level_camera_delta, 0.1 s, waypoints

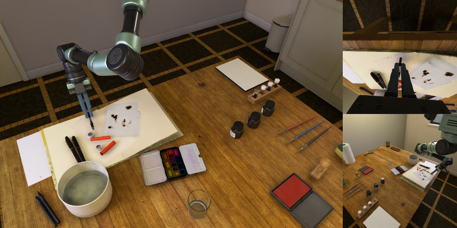R -320 715 687, 17 91 -38, 91 0 41, 6. Camera 746, 0 72 69, 100 0 0

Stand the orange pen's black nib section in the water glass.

R500473501500499501498
